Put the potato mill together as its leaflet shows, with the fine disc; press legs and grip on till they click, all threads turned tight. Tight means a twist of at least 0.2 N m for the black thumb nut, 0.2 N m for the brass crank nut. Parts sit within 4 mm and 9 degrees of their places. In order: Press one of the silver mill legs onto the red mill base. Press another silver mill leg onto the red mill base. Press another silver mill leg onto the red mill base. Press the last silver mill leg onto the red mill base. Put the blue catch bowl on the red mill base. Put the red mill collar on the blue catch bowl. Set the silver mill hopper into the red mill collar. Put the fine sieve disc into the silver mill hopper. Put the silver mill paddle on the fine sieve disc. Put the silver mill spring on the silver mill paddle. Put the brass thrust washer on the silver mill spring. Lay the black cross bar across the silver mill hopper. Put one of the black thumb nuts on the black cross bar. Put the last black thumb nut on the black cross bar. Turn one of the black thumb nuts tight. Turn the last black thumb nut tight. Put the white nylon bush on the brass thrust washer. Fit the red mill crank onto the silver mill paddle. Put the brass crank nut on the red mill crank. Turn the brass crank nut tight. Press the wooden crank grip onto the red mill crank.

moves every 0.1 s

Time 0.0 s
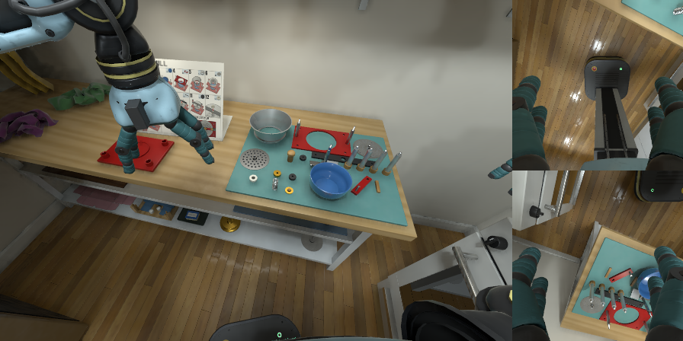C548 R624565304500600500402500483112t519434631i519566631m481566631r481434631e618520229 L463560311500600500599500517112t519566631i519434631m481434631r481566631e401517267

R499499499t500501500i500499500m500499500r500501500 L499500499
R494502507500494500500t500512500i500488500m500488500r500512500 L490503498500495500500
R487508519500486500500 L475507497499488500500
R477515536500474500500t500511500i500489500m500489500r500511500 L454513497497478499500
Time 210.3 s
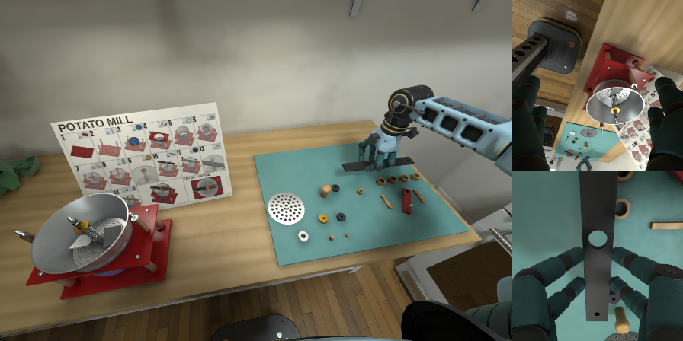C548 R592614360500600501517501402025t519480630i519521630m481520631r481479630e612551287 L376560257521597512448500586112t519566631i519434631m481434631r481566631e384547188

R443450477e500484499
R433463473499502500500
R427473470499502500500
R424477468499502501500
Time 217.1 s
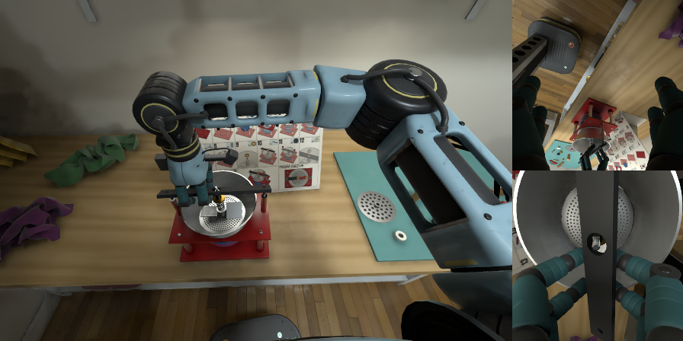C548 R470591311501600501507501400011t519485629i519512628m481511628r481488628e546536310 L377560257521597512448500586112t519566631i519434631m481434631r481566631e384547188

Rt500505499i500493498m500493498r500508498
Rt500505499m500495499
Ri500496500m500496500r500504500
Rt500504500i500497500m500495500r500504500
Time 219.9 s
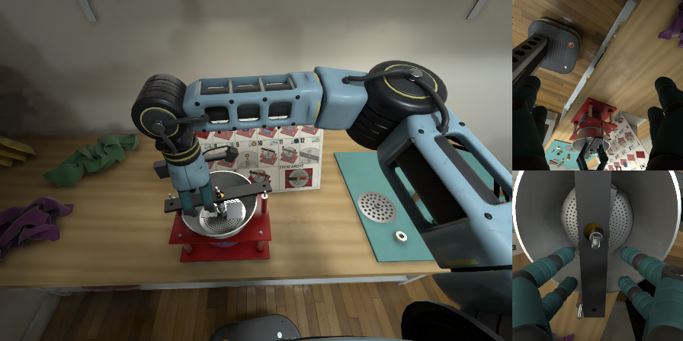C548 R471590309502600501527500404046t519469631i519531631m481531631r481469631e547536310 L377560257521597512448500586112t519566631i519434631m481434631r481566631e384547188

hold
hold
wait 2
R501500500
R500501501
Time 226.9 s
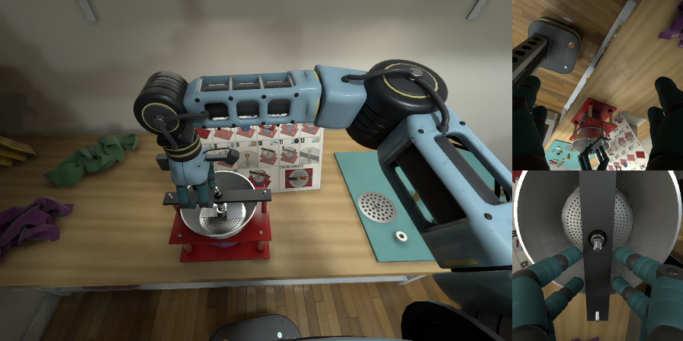C548 R471589311502600500506500400032t519476630i519524630m481524631r481476630e547536310 L377560257521597512448500586112t519566631i519434631m481434631r481566631e384547188

R509453501500504500500t500499500i500502500m500502500
R519447502500509500500t500498500m500502500r500498500
R540463506500518500500m500502500
R559486510500527500500t500499501i500501501
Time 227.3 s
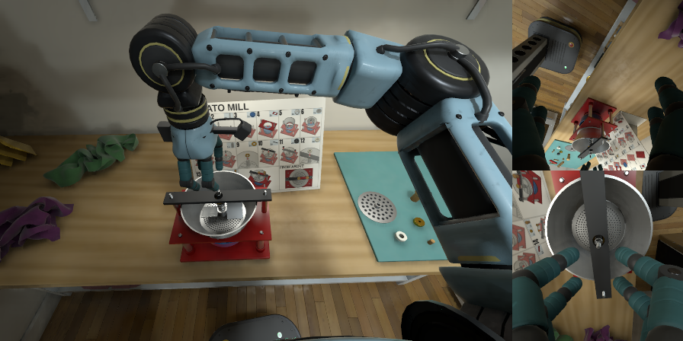C548 R479574313502600500493501400036t519474630i519525631m481525631r481474630e552529309 L377561257521597512448500586112t519566631i519434631m481434631r481566631e385547188

R573507513500533500500r500499501
R578517514500536500500m500501500
R578521514499536500500
R578522513499536499500
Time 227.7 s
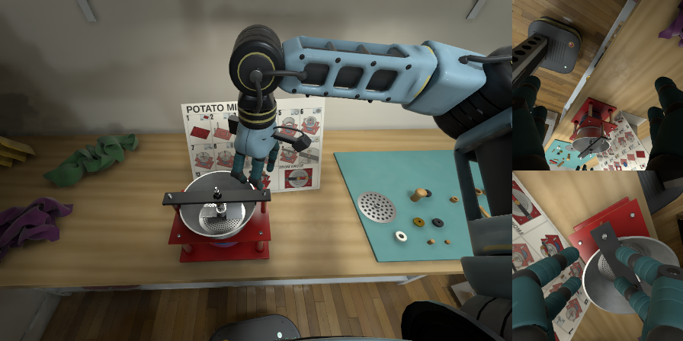C548 R504580318500600500453500412036t519474631i519526631m481526631r481473631e576531308 L377560257521597512448500586112t519566631i519434631m481434631r481566631e384547188

R577522513499536499500
R578522513499537499500
R578522513500537499500
R578523513500536499500e555516459
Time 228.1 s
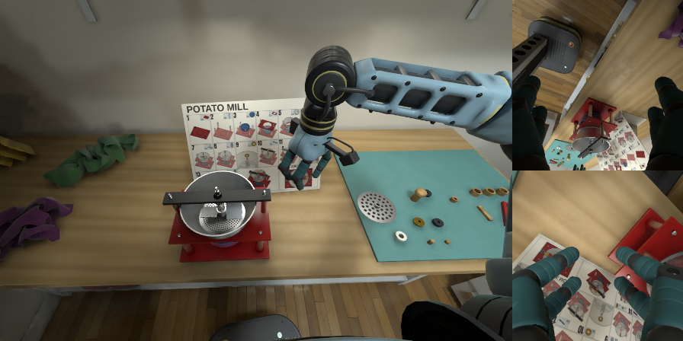C548 R530587323500600500420500440036t519474631i519526631m481526631r481473631e599537298 L376560257521597512448500586112t519566631i519434631m481434631r481566631e384547188

R578523513500536499500
R578522512500536499500
R578522512500537499500
R578522513500536499500
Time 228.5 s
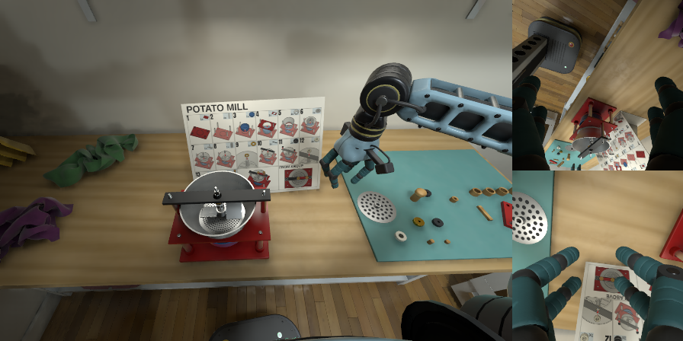C548 R556594328499600499402499479036t519474631i519526631m481527631r481473631e615543283 L376560257521597512448500586112t519566631i519434631m481434631r481566631e384547188

R578523513500536499500
R578523513500536499500
R578523513500537499500
R578522513500537499500
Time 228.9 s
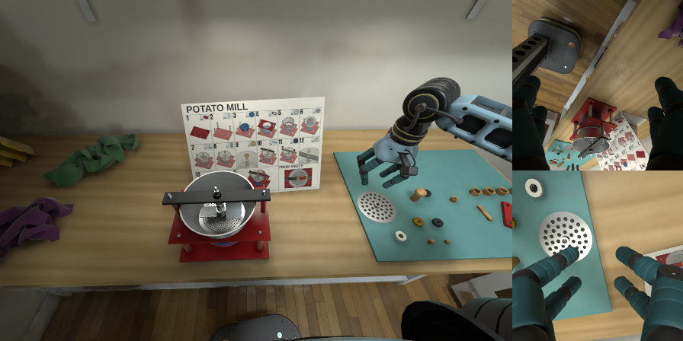C548 R579601333499600499401499516036t519474631i519526631m481527631r481473631e622548270 L376560257521597512448500586112t519566631i519434631m481434631r481566631e384547188

R578522513500537499500
R578522512501536499500
R578523512501536498500
R578522513501536498500
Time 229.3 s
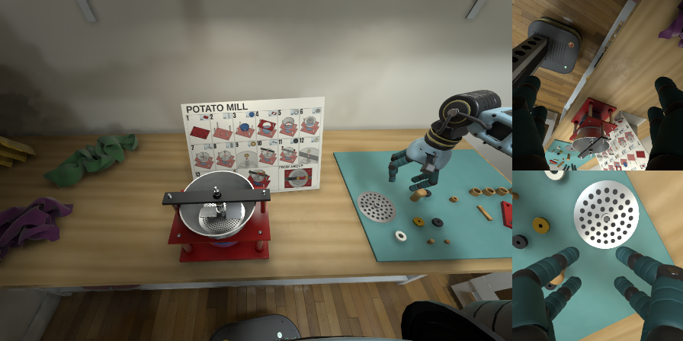C548 R605609338498600499417499556036t519474631i519526631m481526631r481473631e624550264 L376560257521597512448500586112t519566631i519434631m481434631r481566631e384547188

R578522513500536498500
R578522513501536499500
R577523513501536498500
R573525511501534498500e489500528 Le501500500
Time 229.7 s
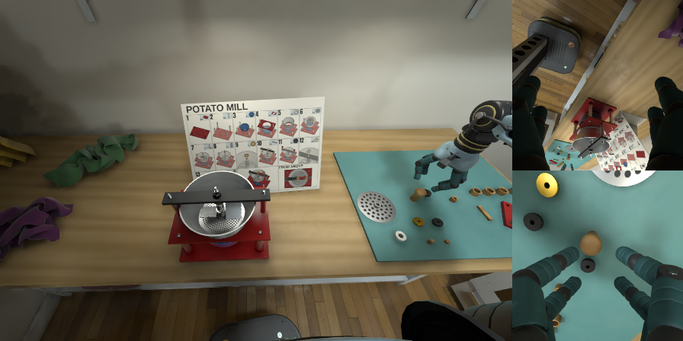C548 R635617344498600500452499588036t519474631i519526631m481526631r481473631e623551268 L376560257521597512448500586112t519566631i519434631m481434631r481566631e383547188

R554528508501526498500
R533528504501516498500
R515521501
R506511499
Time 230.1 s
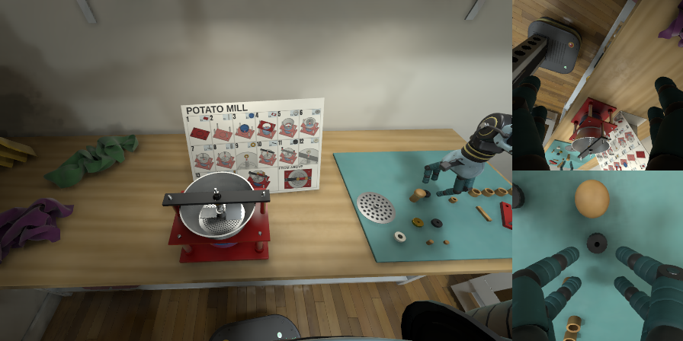C548 R646627346499600500470500595036t519474631i519526631m481526631r481473631e619553276 L376561257521597512448500586112t519566631i519434631m481434631r481566631e383548188

hold
hold
R500500499
hold
hold
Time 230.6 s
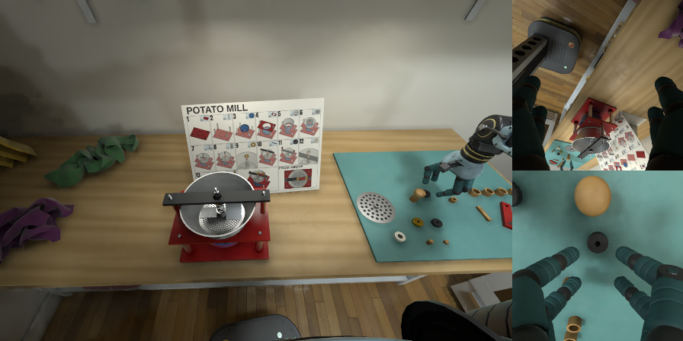C548 R646627346500600500470500595036t519474631i519526631m481527631r481473631e619553277 L376561257521597512448500586112t519566631i519434631m481434631r481566631e383548188

R499500499
R498500499
hold
hold
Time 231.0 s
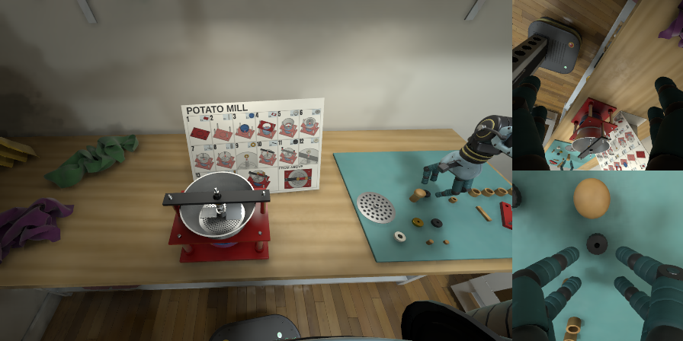C548 R646628346500600500470500595036t519474631i519526631m481527631r481473631e619553276 L376561257521597512448500586112t519566631i519434631m481434631r481566631e383548188

hold
R500508499
R500516499
R500520499
R500517499
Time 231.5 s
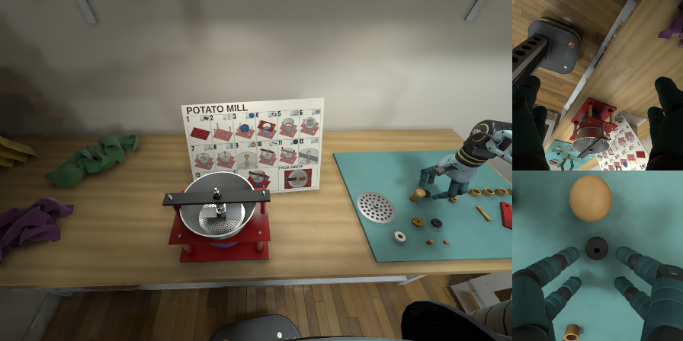C548 R646632346500600500470500595036t519474631i519526631m481526631r481473631e618555278 L376561257521597512448500586112t519566631i519434631m481434631r481566631e383548188

R500510499
hold
hold
hold
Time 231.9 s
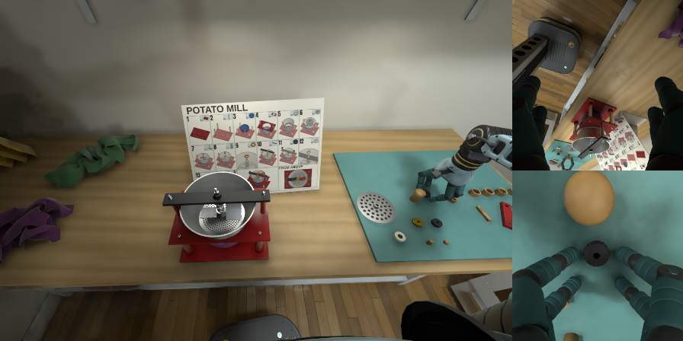C548 R646635346500600500470500595036t519474631i519526631m481527631r481473631e618556279 L376561257521597512448500586112t519566631i519434631m481434631r481566631e383548188

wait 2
R499500499500499500500t500512500i500487500m500489501r500513500
R499500499500498500500
R499499499500497500500t500511500m500488500r500512500
R500499499500497500500t500504498i500493497m500494497r500506497
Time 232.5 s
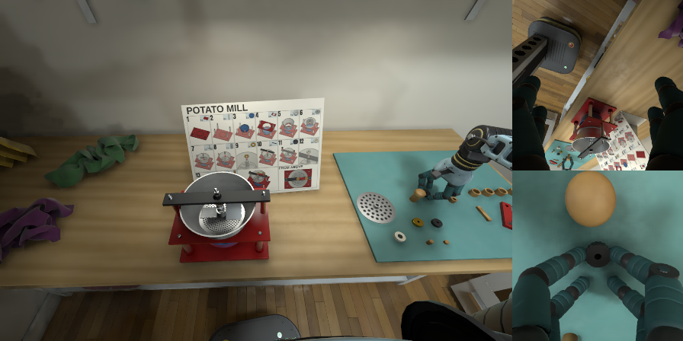C548 R646635346500600500469500595021t519482632i519519632m481518632r481483632e618556279 L376561257521597512448500586112t519566631i519434631m481434631r481566631e383548188

R500499499500496500500t500509496i500484493m500489495r500511495
R500500499500496500500t500514493i500476488m500483491r500517490
R500499500500496500500
R500499500500497500500t500516493i500476489m500488494r500512494
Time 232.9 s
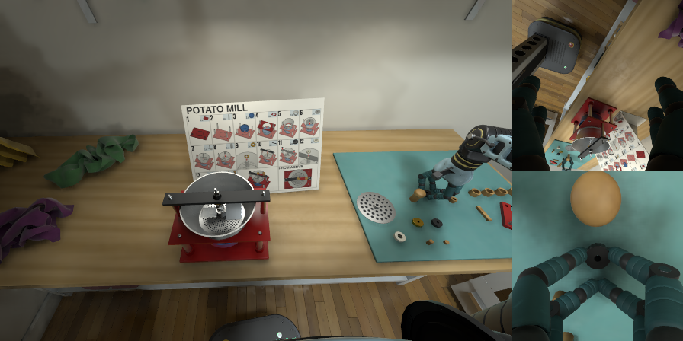C548 R646635346500600500464500593018t519483631i519517631m481506627r481495626e618556279 L376561257521597512448500586112t519566631i519434631m481434631r481566631e383548188

R499498500t500511496i500483493m500496499r500504499
R499494499t500507498i500488496m500502501r500498501
R499480499r500499501
R497464498500499500500
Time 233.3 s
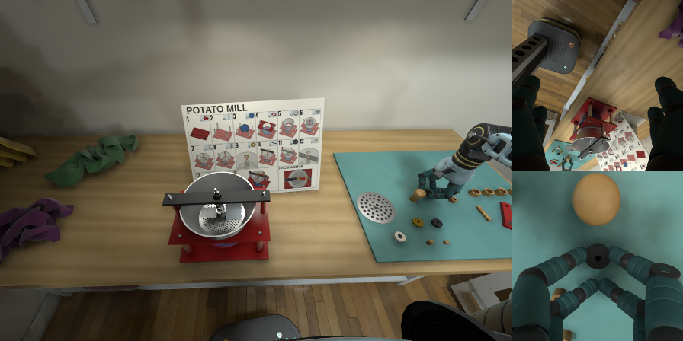C548 R645634346500600500462500593019t519483631i519518631m481508627r481494627e618555278 L376561257521597512448500586112t519566631i519434631m481434631r481566631e383548188

R487446497500495500500
R474435494500490500500t500509497i500485495m500497499r500503499
R457437491500483500500t500511496i500483493m500495498r500505498
R442446489500478500500t500512496i500480492m500493497r500506497
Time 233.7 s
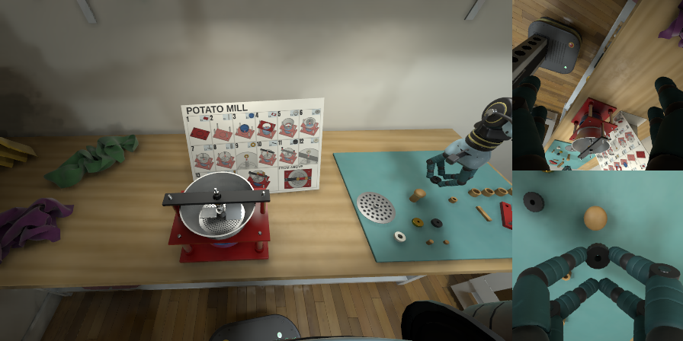C548 R640616345500600501456499590019t519483631i519518631m481508627r481494627e622550270 L376561257521597512448500586112t519566631i519434631m481434631r481566631e383548188

R430461487499473500500t500514495i500478491m500492496r500508496
R423473486499470500500t500515494i500476489m500490495r500510495
R419481485499468500500t500515494i500475489m500489495r500510495
R417484485499468501500
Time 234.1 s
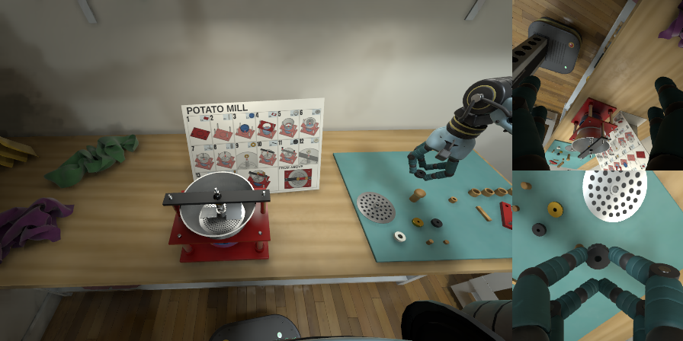C548 R613602340501600501426500568018t519484630i519517631m481507627r481495627e624550264 L376561257521597512448500586112t519566631i519434631m481434631r481566631e383548188

R417484484499468501500
R417484484499468501500
R417485484498468501500
R417485485498468501500
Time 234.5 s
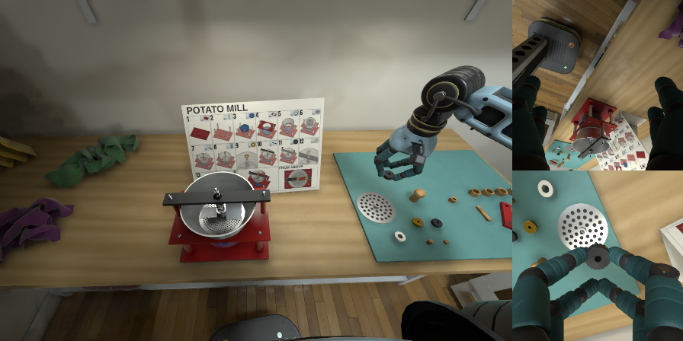C548 R585596335502600501407501536017t519484630i519517631m481506627r481495627e623549269 L376561257521597512448500586112t519566631i519434631m481434631r481566631e384548188

R417485485498468501500
R417485485499468501500e477479539
R417485484499468502500
R418484484500468501500
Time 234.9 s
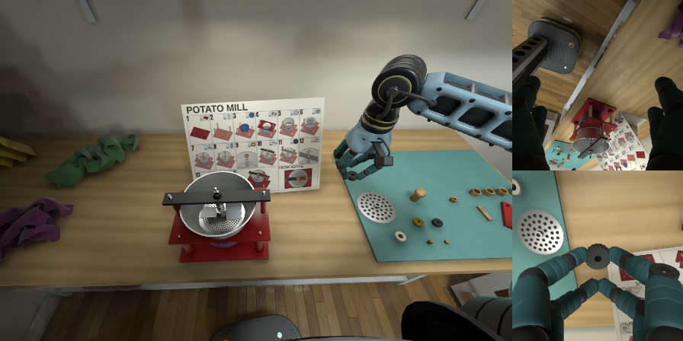C548 R556590330501600501400501499017t519484630i519517631m481506627r481495627e615543282 L376561257521597512448500586112t519566631i519434631m481434631r481566631e383548188

R418484484499468501500
R418485484499468501500
R418485484499468501500e444481542
R417485484499468501500e438481538
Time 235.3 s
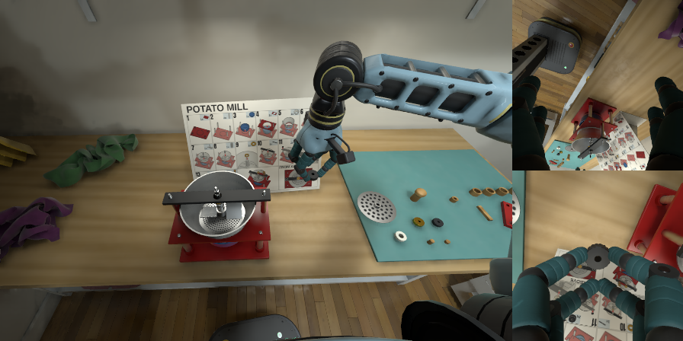C548 R528585325502600500408502462017t519484630i519517631m481506627r481495627e599536298 L376560257521597512448500586112t519566631i519434631m481434631r481566631e384548188

R417484484500468502500
R417485484500468502500
R418485484500467502500
R418485484499467501500
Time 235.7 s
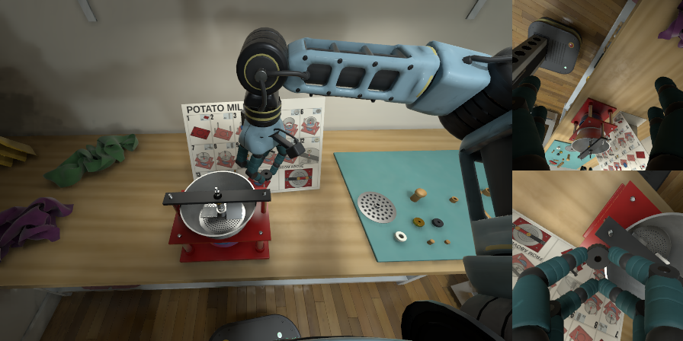C548 R504580321501600500425501434017t519484630i519517631m481506627r481495627e575530308 L377561257521597512448500586112t519566631i519434631m481434631r481566631e384548188

R418485484500468501500
R418485483500468501500
R418485483500468502500
R419487483500468502500
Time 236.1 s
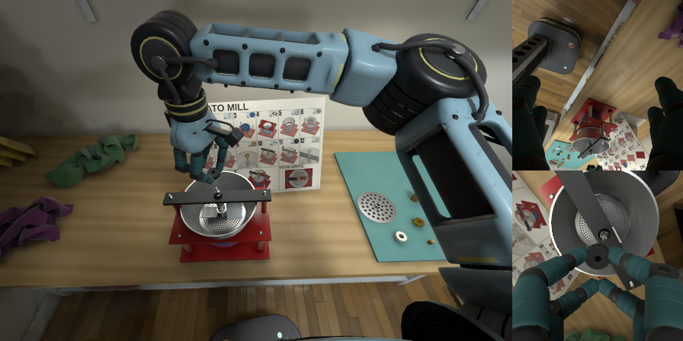C548 R472574315502600500460500408017t519484630i519517631m481506627r481495627e547528308 L377561257521597512448500586112t519566631i519434631m481434631r481566631e384548188

R426500485500471502500
R438515487501476501500
R460527491501484502500
R481530495
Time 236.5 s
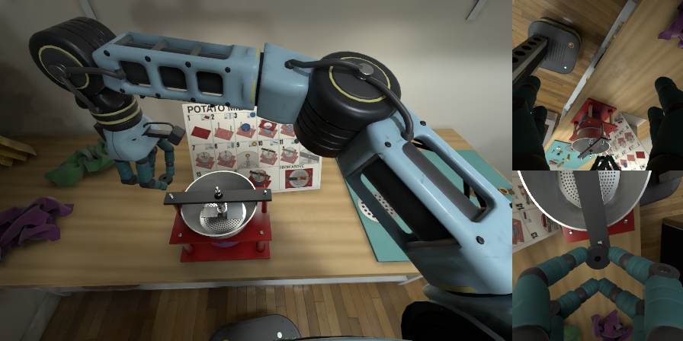C548 R450577311502600499488500401017t519484630i519517631m481506627r481495627e525531300 L377561257521597512448500586112t519566631i519434631m481434631r481566631e385548188

R495523498501497502500
R501514499
Rt500512496i500479491m500493497r500507497
Rt500508498i500485495m500499500r500501500
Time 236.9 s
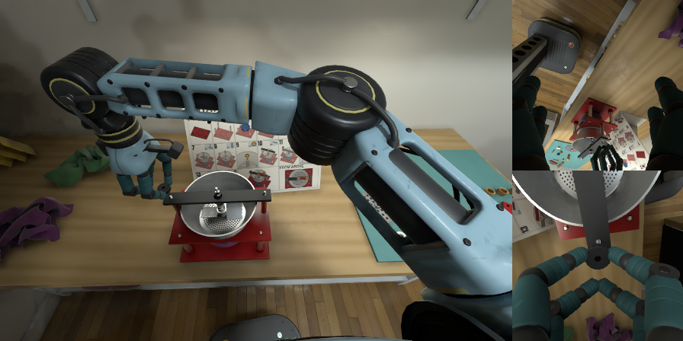C548 R448583311500600500491500400017t519484630i519517631m481506627r481495627e524534301 L377560257521597512449500586112t519566631i519434631m481434631r481566631e384548188

Rt500506499i500488496m500502501r500498501
Rt500507498m500501500
hold
hold
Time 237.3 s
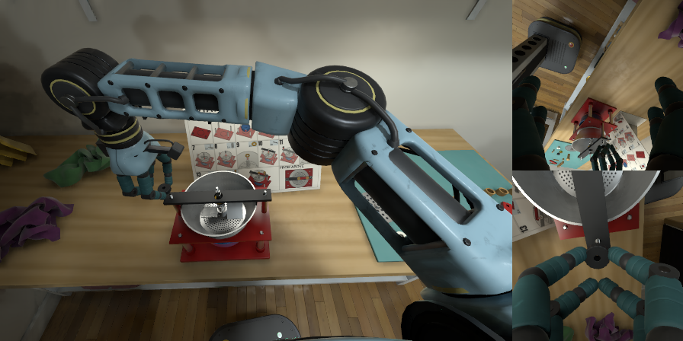C548 R448583311500600500491500400019t519483631i519517631m481508628r481493628e524534301 L377561257521597512448500586112t519566631i519434631m481434631r481566631e384548188

hold
R502499499
R503499499
hold
hold
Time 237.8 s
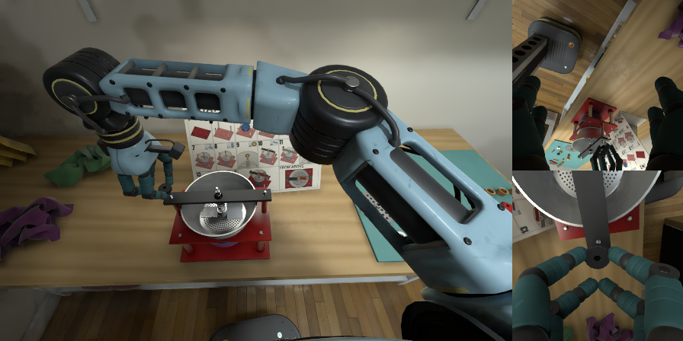C548 R448583311500600500491500400019t519483631i519517631m481508628r481493628e525534301 L377561257521597512448500586112t519566631i519434631m481434631r481566631e384548188

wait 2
R503499498
R505500497
R505502498
R504504499
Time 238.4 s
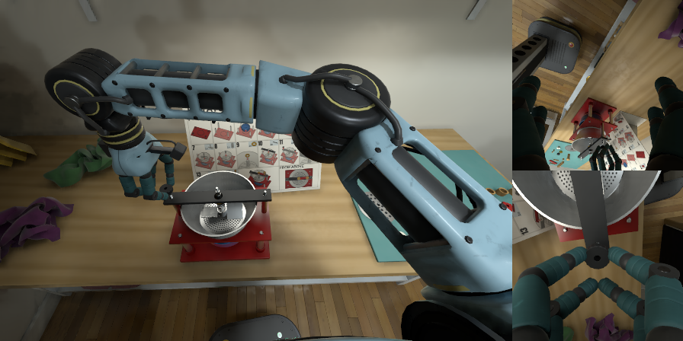C548 R449584310500600500491500400019t519483631i519517631m481508628r481493628e526534302 L377561257521597512448500586112t519566631i519434631m481434631r481566631e384548188

R502505499
R501505499
R501505499
R501505499
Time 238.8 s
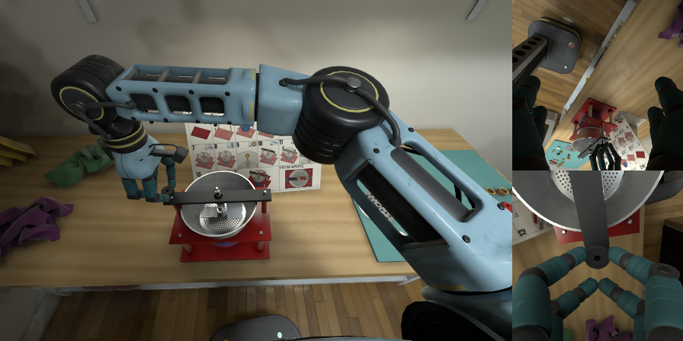C548 R449585310500600500491500400019t519483631i519517631m481508628r481493628e526535302 L377561257521597512448500586112t519566631i519434631m481434631r481566631e384548188

R502505499
R502505499
R502505499
R501504499
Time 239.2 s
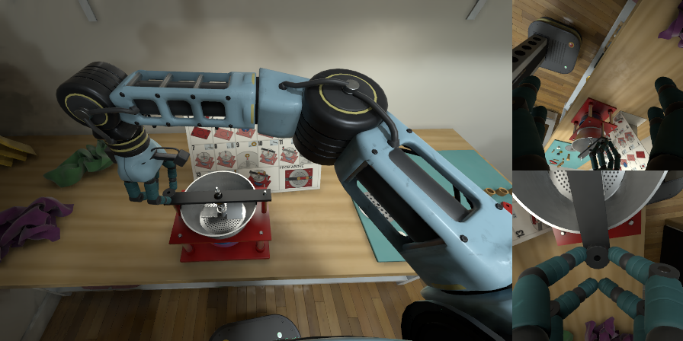C548 R449588310500600500491500400019t519483631i519517631m481508628r481493628e526536302 L377561257521597512448500586112t519566631i519434631m481434631r481566631e384548188

R501503499
hold
Rt500510497i501486495m500497499r500503499
Rt500511496i501483494m500495498r500505498
Rt500513495i501481492m500493497r500507496
Rt500510496i500485494m500495497r500506497
R501500499t500503499i500495498m500499499r500501499
R501499499t500498500i500501500m500502500r500498501
Rt500496500i500503500m500504501r500496501
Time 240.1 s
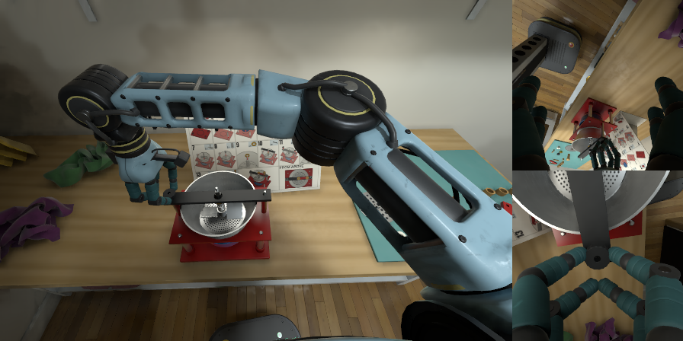C548 R449588310500600500491500400020t519482631i519518631m481508627r481494627e526536302 L377561257521597512448500586112t519566631i519434631m481434631r481566631e384548188

R501495499t500495500i500505500m500506501r500494501
R502482499t500490500i500510500m500514502r500485502
R503466499t500493500i500508500m500514503r500484503
R512448499500502500500t500496500i500504500m500512502r500487502
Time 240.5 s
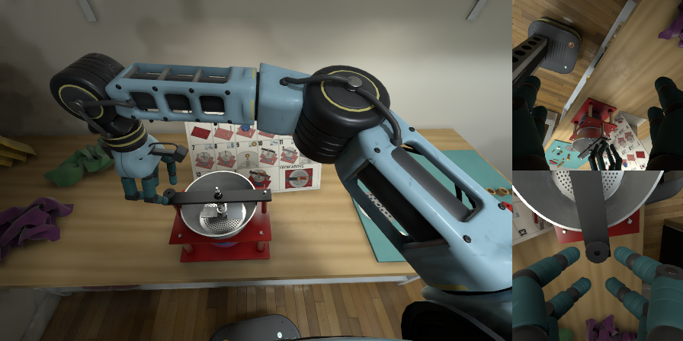C548 R450583310500600500491500400037t519473631i519526631m481519629r481482630e526534302 L377561257521597512449500586112t519566631i519434631m481434631r481566631e384548188

R525440499500504500500
R546452501500508500500t500501500m500504501r500496501
R565474503500511500500
R578498504499514499500
